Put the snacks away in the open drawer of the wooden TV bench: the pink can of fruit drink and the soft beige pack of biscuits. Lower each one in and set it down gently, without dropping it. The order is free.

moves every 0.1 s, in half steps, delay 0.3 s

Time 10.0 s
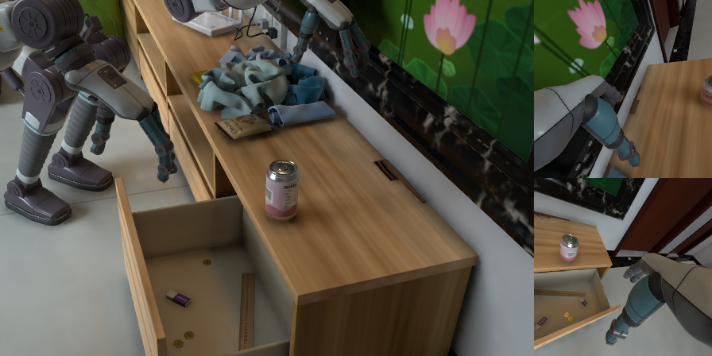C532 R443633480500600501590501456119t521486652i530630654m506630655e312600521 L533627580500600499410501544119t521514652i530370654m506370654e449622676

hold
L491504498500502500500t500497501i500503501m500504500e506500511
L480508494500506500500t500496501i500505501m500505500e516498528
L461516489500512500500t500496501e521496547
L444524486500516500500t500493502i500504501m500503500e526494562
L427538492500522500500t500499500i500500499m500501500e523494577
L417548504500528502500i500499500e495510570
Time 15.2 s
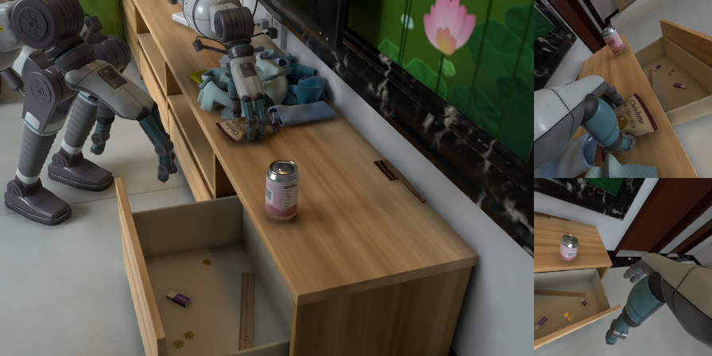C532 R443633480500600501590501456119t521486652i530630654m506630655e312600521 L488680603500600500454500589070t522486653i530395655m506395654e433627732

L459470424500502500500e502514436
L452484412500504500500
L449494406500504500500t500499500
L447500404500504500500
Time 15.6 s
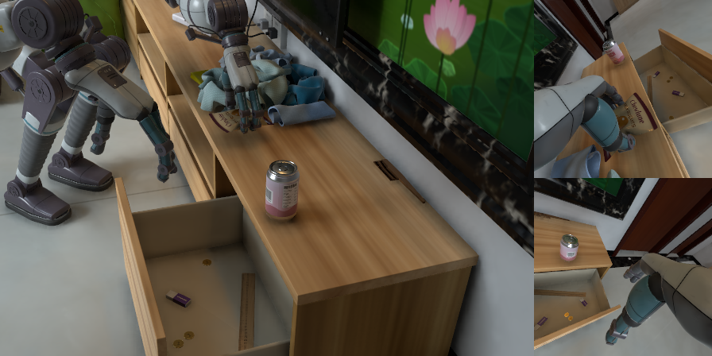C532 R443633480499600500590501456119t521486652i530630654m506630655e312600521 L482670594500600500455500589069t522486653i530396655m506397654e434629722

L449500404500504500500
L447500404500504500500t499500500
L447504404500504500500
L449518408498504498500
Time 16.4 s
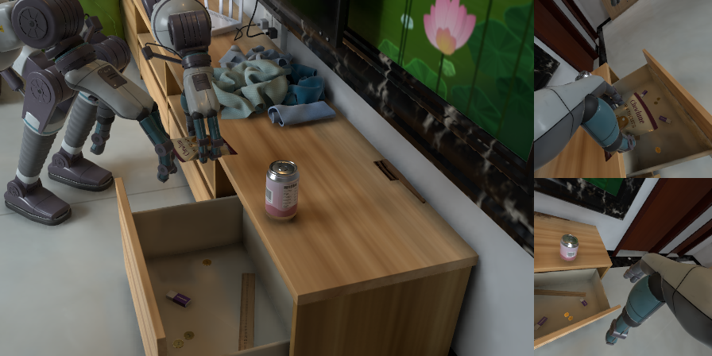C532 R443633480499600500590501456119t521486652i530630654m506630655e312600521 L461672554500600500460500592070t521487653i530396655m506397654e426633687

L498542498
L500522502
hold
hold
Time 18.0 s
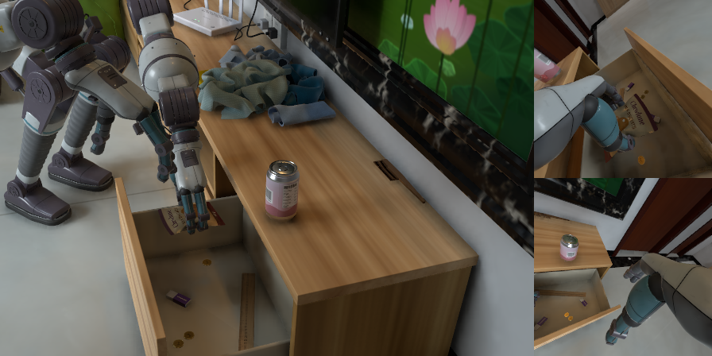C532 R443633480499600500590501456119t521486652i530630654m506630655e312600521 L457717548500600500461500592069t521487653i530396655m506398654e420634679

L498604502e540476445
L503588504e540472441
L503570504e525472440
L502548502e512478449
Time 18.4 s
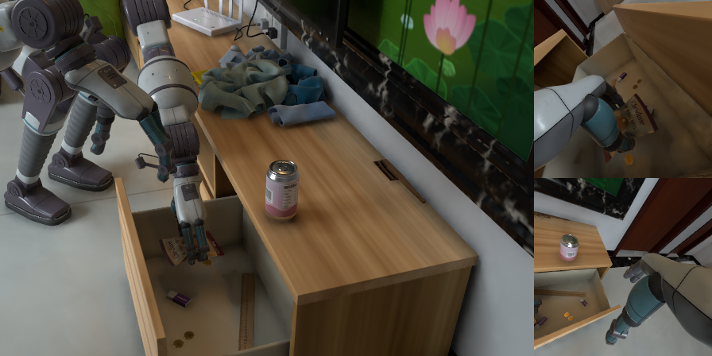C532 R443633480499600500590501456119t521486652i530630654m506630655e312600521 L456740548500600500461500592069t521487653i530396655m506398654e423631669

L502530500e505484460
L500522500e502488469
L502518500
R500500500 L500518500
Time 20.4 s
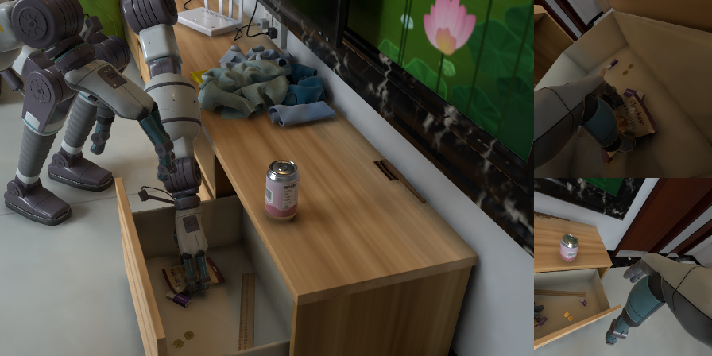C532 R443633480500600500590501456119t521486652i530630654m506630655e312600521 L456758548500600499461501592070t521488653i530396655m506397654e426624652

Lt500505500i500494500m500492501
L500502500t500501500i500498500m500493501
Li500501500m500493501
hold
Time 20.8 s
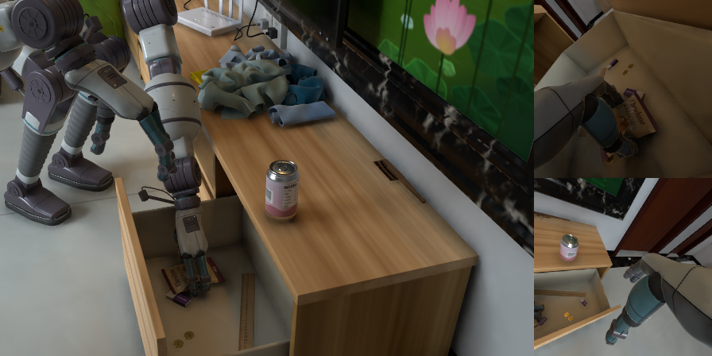C532 R443633480500600500590501456119t521486652i530630654m506630655e312600521 L457758549500600499461501592094t521500653i530384655m506387654e425624652

hold
R516504507t500502501i500498501m500497500 L500488500t500503500i500497500m499493500e523502522
R534508518t500506501i500494501m500494500 L500468500t500507500i500493500m499489500e540506549
R557514532t500509501i500491501m500491500 L502446500m500495500e558506568
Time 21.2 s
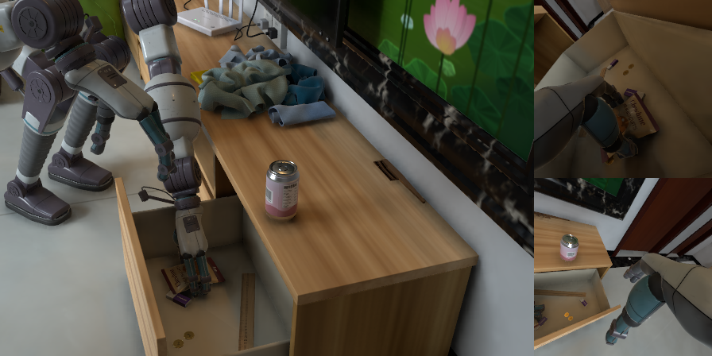C532 R443633480500600500590501456119t521486652i530630654m506630655e312600521 L457758548501600499461501592095t521499653i530385655m506383655e425624652

R573518541t500510501i500490500m500490500 L498428500m500501500e561502574
R589522550t500506500i500490500m500489500 L498410502e562498578
R598524552t500505500i500496500m500495500 L498394500e557494574
R601524556t500504500i500497500m500496500 L500384500e553490565
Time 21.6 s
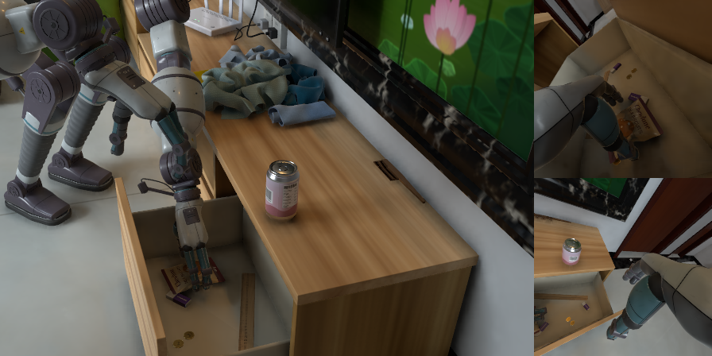C532 R454635486499600501590501456104t522496653i530619655m506621654e322604522 L457747548501600500461501592109t521506653i530378655m506375655e435625664

R600524554t500502500i500499500m500499500 L500384498e549488554
R600524554t500507501i500495500m500497500 L502384500e547484544
R600524554t499500500i500501500m500499500 L502384500e546482536
R600524554t500505500i500498500m500498500 L502382500e544478528
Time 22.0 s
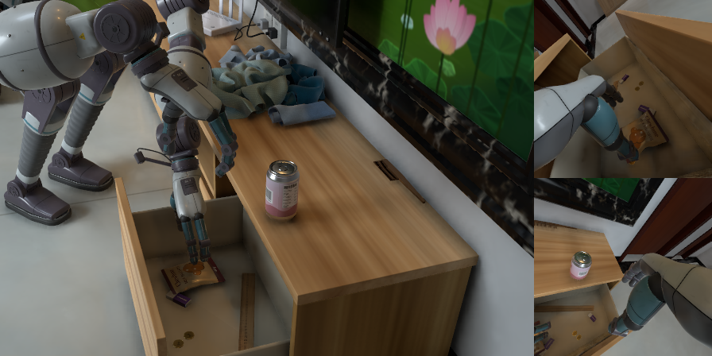C532 R475640497499600501590501456093t522501653i530614655m506614654e341611526 L456724549501600499461501592108t521506653i530378655m505377655e446624679

R598524554t500499500i500502500m500501500 L500384500e535482524
R592522551t500499500m500501500 L501384506e526488528
R582520545i500501500m500501500 L499386516e525488532
R561516533 L499392535e531484543
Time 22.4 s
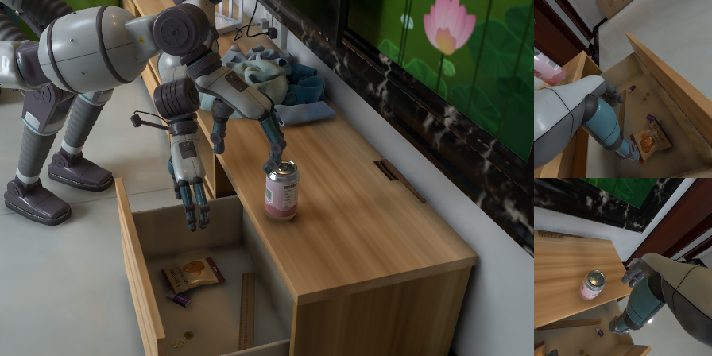C532 R496645509499600501590502456088t521505654i530612655m506613654e361615533 L456700549501600499461501592108t521506653i530378655m505377655e454620686

R541510521 L496398554e533480555
R518504511 L496412572e530480570
R505502503 L494426585e524480579
R498502500500500498500 L493446589e518482582
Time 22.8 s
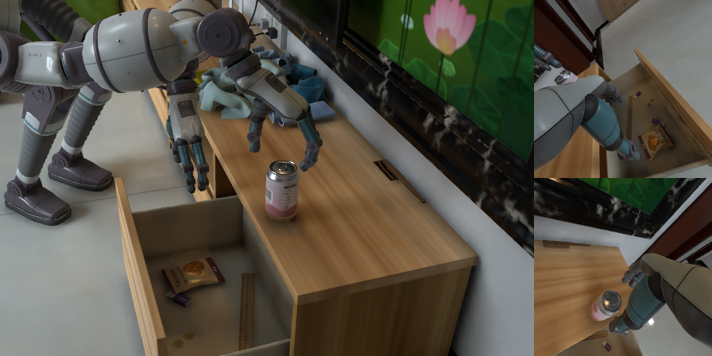C532 R509649516499600501590501456090t521503654i530613655m506614654e374615539 L456678556500600499461501592108t521506653i530378655m505377655e460617695

L494460585
L497474566
L499482545
L500490520
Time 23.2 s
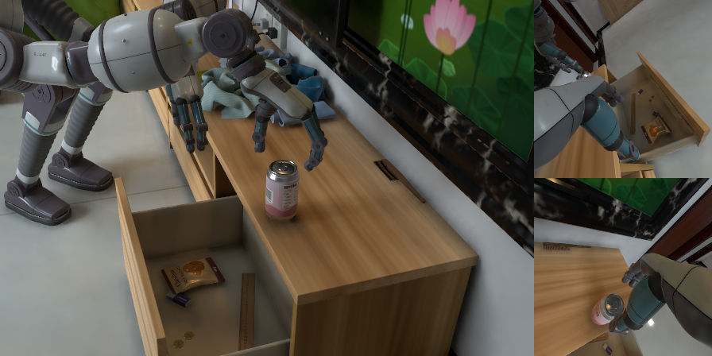C532 R510649516500600500590500456090t521503654i530613655m506614654e374616539 L454665573501600499461501592108t521506653i530378655m505377655e463614713

hold
L500502500
hold
L500500502
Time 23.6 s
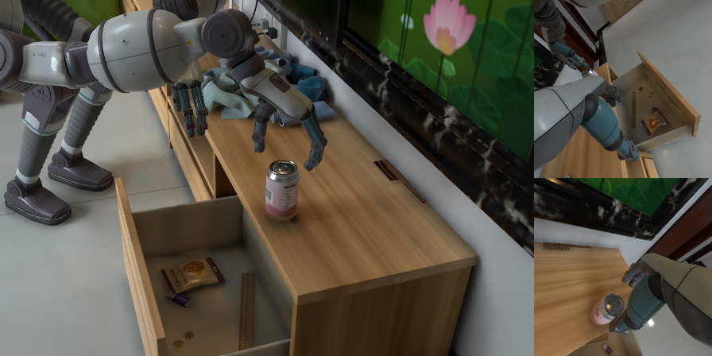C532 R510649516500600500590500456090t521503654i530613655m506614654e374616539 L454663579500600499461501592108t521506653i530378655m505377655e463613718

R500500500
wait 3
R500512502t500501500i500498500m500497500
R501528506i500499500m500499500
R502546508t500509500i500495500m500497500
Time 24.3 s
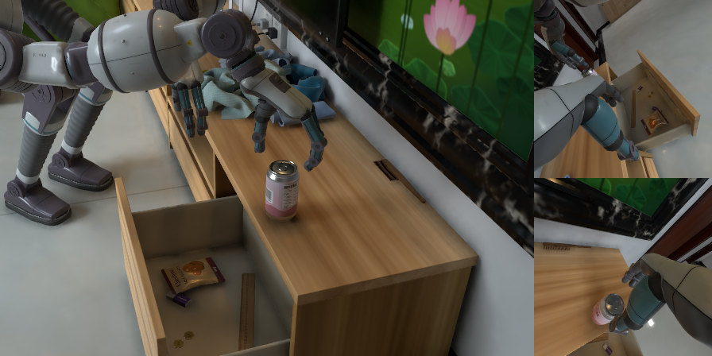C532 R510649516500600500590500456090t521503654i530613655m506614654e374616539 L454663580500600500461500592108t521506653i530378655m505377655e464612718

R501556506t500501500i500498500
R501552504t500501500
R498542500
R500530498
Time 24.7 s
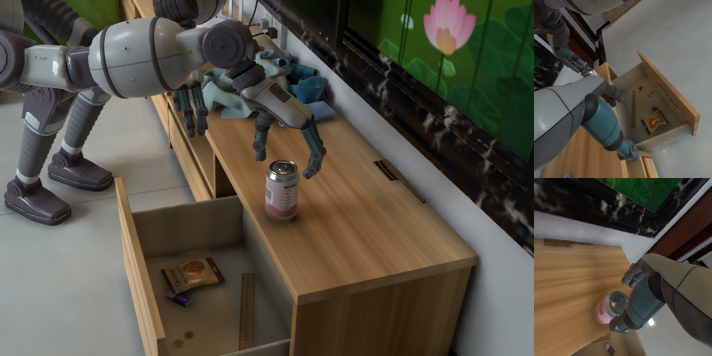C532 R510657518500600500590501456082t521508654i530609655m506611654e373617542 L454663580500600500461500592108t521506653i530378655m505377655e464612718

R498528500
R500522500
R500520500
R500510500
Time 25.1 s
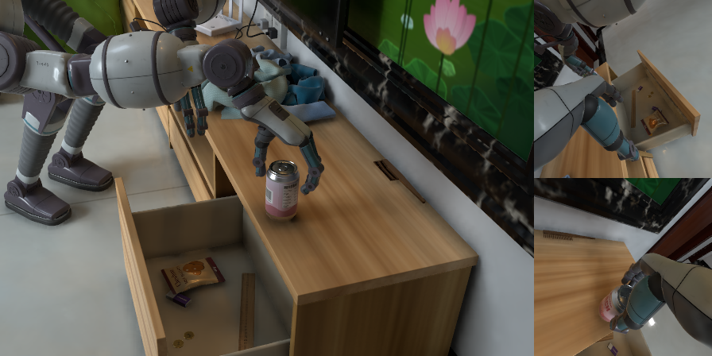C532 R510665518500600500590500456084t521506654i530610655m506610654e373619544 L454663580500600500461500592108t521506653i530378655m505377655e464612718

R500504502
hold
hold
Rt500499500i500499500m500498500
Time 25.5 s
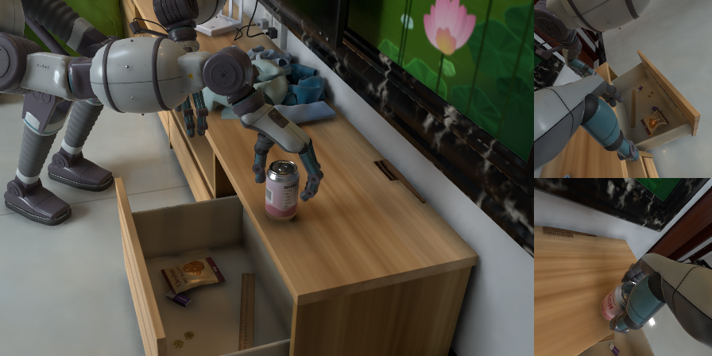C532 R510667518500600500590500456084t521506654i530610655m506610654e373619544 L454663580500600500461500592108t521506653i530378655m505377655e464612718

Rt500502500i500496500m500495500
Rm500495500
Ri500496500m500495500
Rt500502500i500496500m500495500
Rt500502500i500496500m500495500
Rt500503500i500496500m500495500
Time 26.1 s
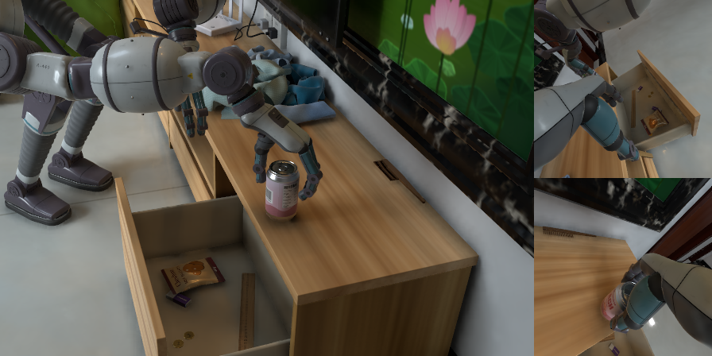C532 R510667518500600500590500456078t521508654i530606655m506605655e373619544 L454663580500600500461500592108t521506653i530378655m505377655e464612718

Ri500495500m500495500
Rt500503500i500495500m500495500
Rt500503500i500495500m500495500
Rt500503500i500495500m500495500
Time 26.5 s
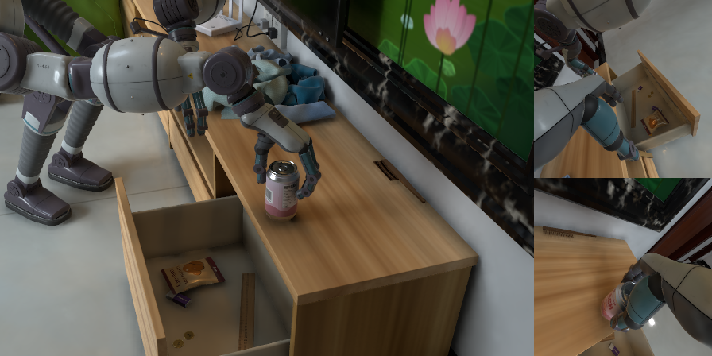C532 R510667518500600500590500456069t521510654i530601655m506599655e373619544 L454663580500600500461500592108t521506653i530378655m505377655e464612718

Rt500504500i500495500m500495500
Rt500504500i500494500m500500499
Ri500497499m500499499
Rt501512499i500493499m500496499
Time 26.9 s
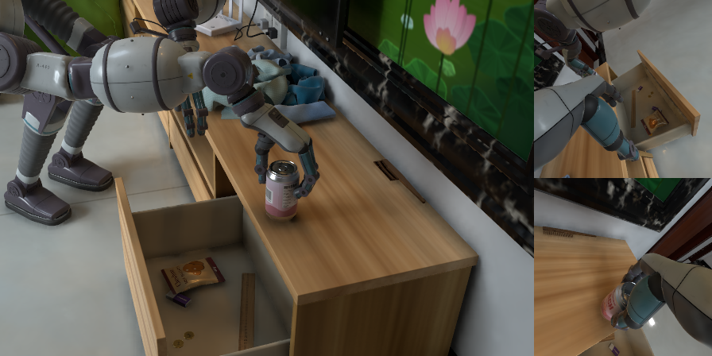C532 R510667518500600500590500456061t521513654i530595655m506594655e373619544 L454663580500600500461500592108t521506653i530378655m505377655e464612718

Rt501520498i500488498m500493499
R498498498t501522497i500487498m500493499
R491486496t501523497i500485497m500490498
R482470491500502500500i499484497
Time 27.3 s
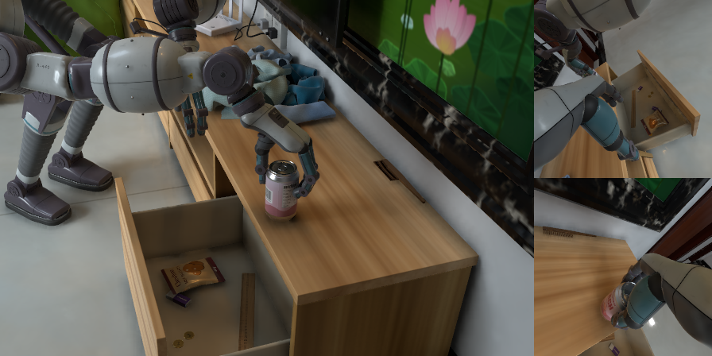C532 R510667518500600500590500456058t521515654i530594655m506594654e373619544 L454663580500600500461500592108t521506653i530378655m505377655e464612718

R468454484500506500500
R451448477500512500500
R433460468500522500500
R421476462500530500500
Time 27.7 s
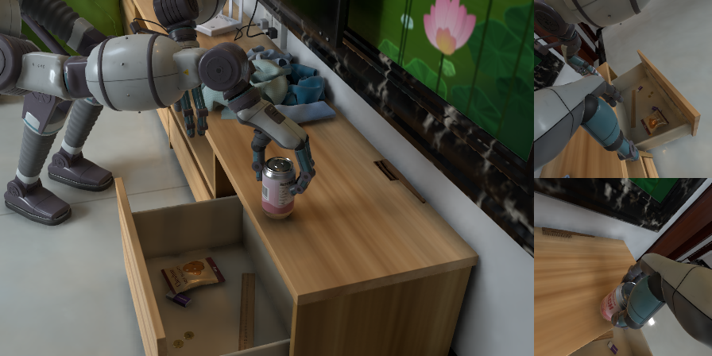C532 R506662516500600500589500454057t521515653i530593655m505593654e369619543 L454663580500600500461500592108t521506653i530378655m505377655e464612718

R419492461500536502500
R421504462500538502500
R426524466500538502500
R430546467498536502500e456518525
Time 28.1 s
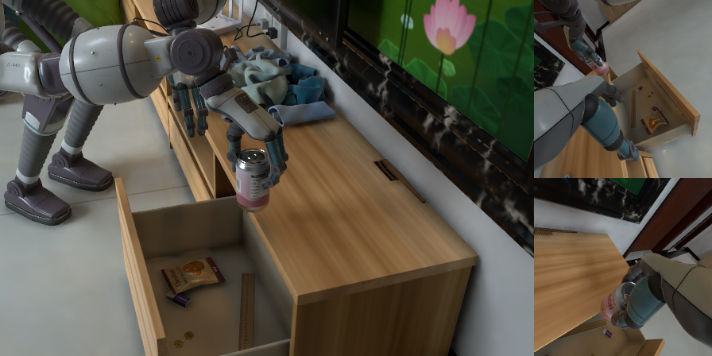C532 R491657509501600500578500438057t521515654i530593655m505593654e358622543 L454663580500600500461500592108t521506653i530378655m505377655e464612718

R451566477498530500500e470518526
R473576487498520500500
R489566496500512502500
R495544497
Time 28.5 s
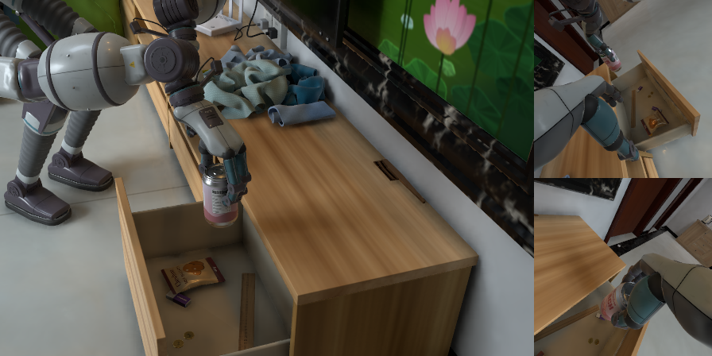C532 R477665502501600500560500420057t521515654i530593655m505593654e349625548 L454663580500600500461500592108t521506653i530378655m505377655e464613718

R500520498498502500500
R500506502
hold
hold
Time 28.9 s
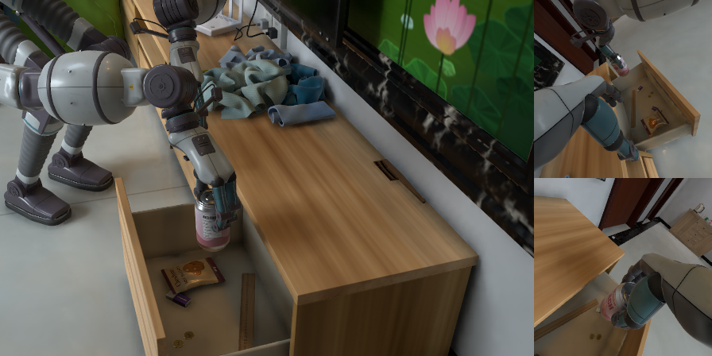C532 R476676501500600500556500417057t521515654i530593655m505593654e349627551 L454663580500600500461500592108t521506653i530378655m505377655e464613718

R500512500
R500530500
R500556500
R500572500
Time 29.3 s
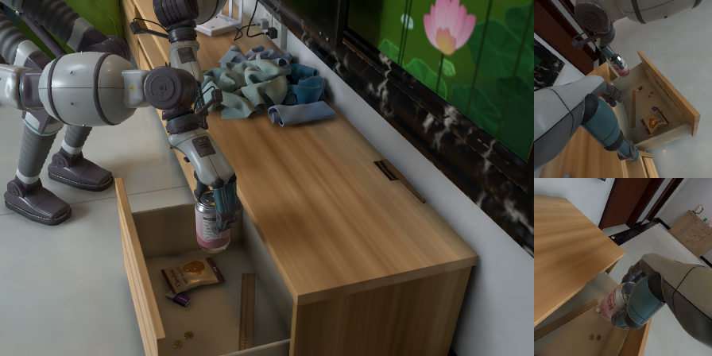C532 R476677502500600500556500417057t521515654i530593655m505593654e349627552 L454663580500600500461500592108t521506653i530378655m505377655e464613718

R500590502
R500598502e511506516
R500604502e515504515
R500604500e522504518
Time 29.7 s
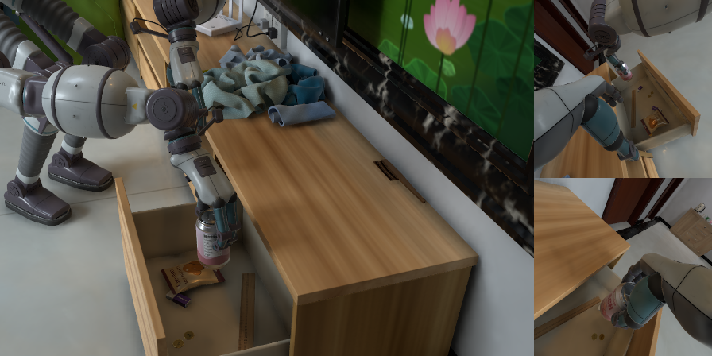C532 R476692502499600500556500417057t521515654i530593655m505593654e350629555 L454663580500600500461500592108t521506653i530378655m505377655e464613718

R500604502e526506519
R500602502
R500600500
R500594502t500523496m501491498
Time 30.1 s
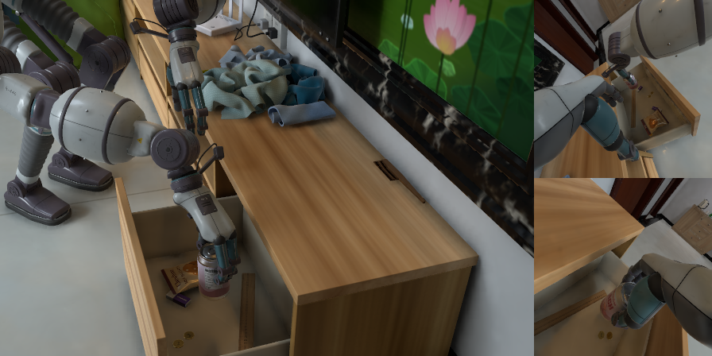C532 R476714502499600500556501417057t521515654i530593655m505593654e355630558 L454663580500600500461500592108t521506653i530378655m505377655e463612718

R500580502
R500562500
R500540500
R502524500
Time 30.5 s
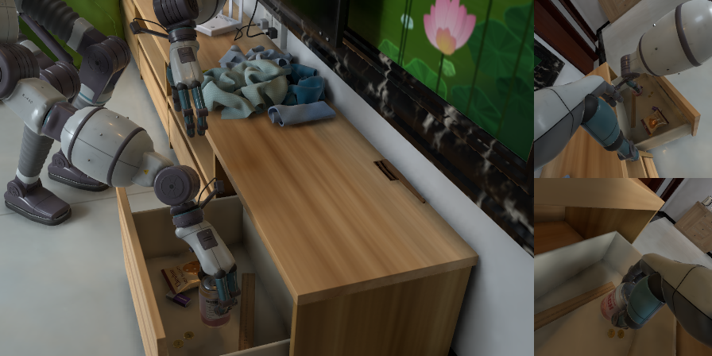C532 R476734503499600500556501417057t521515653i530593655m506593654e364630562 L454663580500600500461500592108t521506653i530378655m505377655e464613718

R500518500
R500516500
R500514500
R500510500
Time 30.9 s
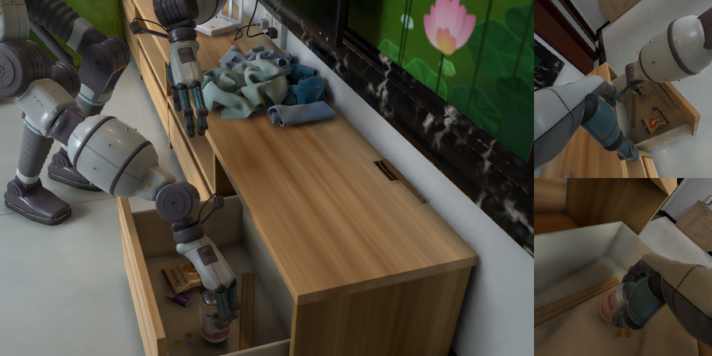C532 R476741503500600500556500417057t521515653i530593655m506592655e369629563 L454663580500600500461500592108t521506653i530378655m505377655e464613718

R500506498
hold
hold
hold
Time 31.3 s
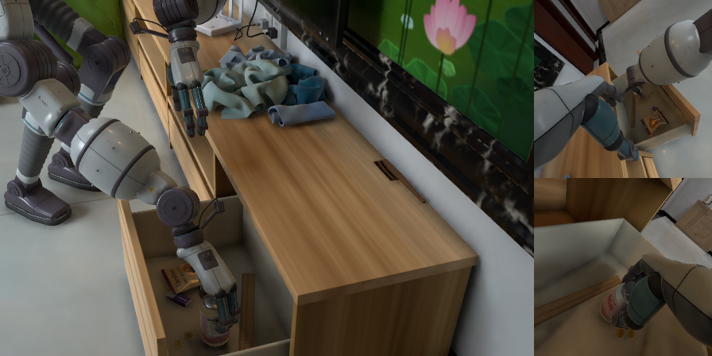C532 R476743503500600500556500417057t521515653i530592654m506592654e371629563 L454663580500600500461500592108t521506653i530378655m505377655e464613718

R498504500t500512499i500493499m500496499
Rt500501500i500500501m500499500
Rt500499500i500501500m500501500
hold
